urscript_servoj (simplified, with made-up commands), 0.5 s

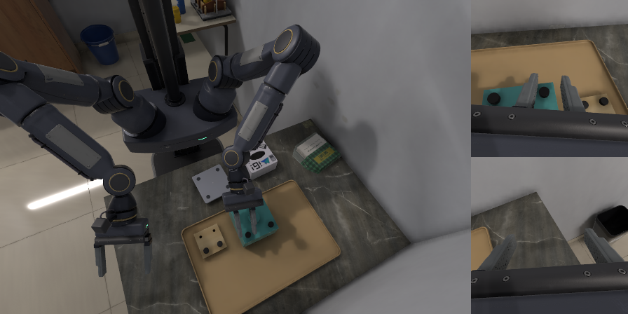R joints 16 32 27 112 60 -45 111, 596 -239 169, 79 -23 -57, -28 -96 0, 99. L joints 4 43 22 112 40 -39 120, 598 89 117, 82 -11 -56, -13 -99 0, 32. Torso joints 436. Base. Camera 728 -28 818, -47 21 -86, 33 94 5
right: servoj([0.2796, 0.5523, 0.4729, 1.9535, 1.0390, -0.7795, 1.9372])
right: rq_move(26)
left: servoj([0.0654, 0.7566, 0.3841, 1.9543, 0.6976, -0.6776, 2.1026])
left: rq_move(180)
set_torso([0.436])
set_base([0.000, 0.000, 0.0000])

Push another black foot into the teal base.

left: servoj([-0.2102, 0.9806, 0.3770, 1.8190, 1.0175, -1.0728, 2.1888])
left: rq_move(173)
